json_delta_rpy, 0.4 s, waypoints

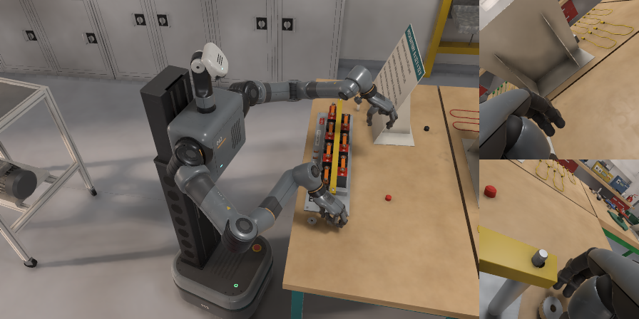R 533 1 31, -1 0 -100, 99 -15 -1, 48, tips 17 13 124, 26 78 125, 6 78 125, -13 40 67. L 586 393 202, 0 0 -100, -97 -25 0, 52, tips 16 -12 124, 27 -81 124, 6 -81 125, -13 -40 66. Base. Camera 731 -947 1229, -37 63 -68, 89 45 -7

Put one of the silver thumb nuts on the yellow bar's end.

{"right": {"position": {"x": 0.1, "y": 0.3, "z": -12.6}, "grip": 0.36, "thumb": {"thumb_x": 0.0, "thumb_y": 6.3, "thumb_z": 0.0}, "index": {"index_x": -1.3, "index_y": -9.2, "index_z": 0.0}, "middle": {"middle_x": 0.0, "middle_y": -8.2, "middle_z": 0.0}, "ring": {"ring_x": -0.1, "ring_y": 0.0, "ring_z": -0.6}}, "left": {"position": {"x": 0.0, "y": 0.2, "z": -0.2}, "thumb": {"thumb_x": 0.1, "thumb_y": -0.1, "thumb_z": 0.0}, "index": {"index_x": -0.4, "index_y": -0.2, "index_z": 0.0}, "ring": {"ring_x": -0.2, "ring_y": -0.4, "ring_z": -0.3}}}
